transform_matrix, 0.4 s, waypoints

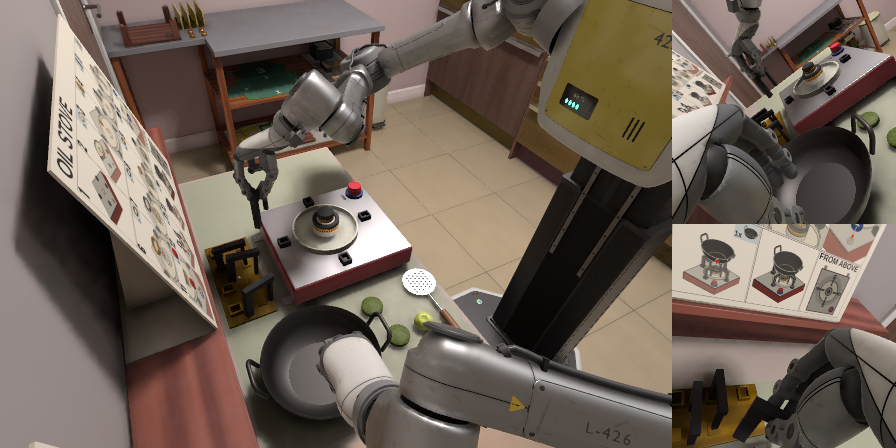R 661 -290 173, 12 12 -99, 79 -61 2, 7, tips 17 38 134, 26 61 135, 7 61 135, -11 47 60. L 666 141 158, -1 -20 -98, 1 98 -20, 26, tips 15 -30 134, 25 -71 135, 7 -72 135, -11 -43 71. Base. Camera 799 350 699, -32 -64 -69, -90 44 1
right matrix: 0.597 0.793 0.119 0.661 0.785 -0.608 0.116 -0.290 0.164 0.024 -0.986 0.173; gripper: 0.007; thumb: 0.017 0.038 0.134; index: 0.026 0.061 0.135; middle: 0.007 0.061 0.135; ring: -0.011 0.047 0.060
left matrix: -1.000 0.005 -0.005 0.666 0.006 0.979 -0.205 0.141 0.004 -0.205 -0.979 0.158; gripper: 0.026; thumb: 0.015 -0.030 0.134; index: 0.025 -0.071 0.135; middle: 0.007 -0.072 0.135; ring: -0.011 -0.043 0.071
base: 0.000 0.000 0.000

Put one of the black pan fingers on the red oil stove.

right matrix: 0.154 0.987 0.037 0.615 0.972 -0.158 0.171 -0.278 0.175 0.010 -0.985 0.193; gripper: 0.000; thumb: 0.018 0.059 0.126; index: 0.024 0.051 0.131; middle: 0.006 0.051 0.130; ring: -0.011 0.046 0.060
left matrix: -1.000 0.005 -0.004 0.666 0.006 0.979 -0.203 0.141 0.003 -0.203 -0.979 0.158; thumb: 0.015 -0.029 0.133
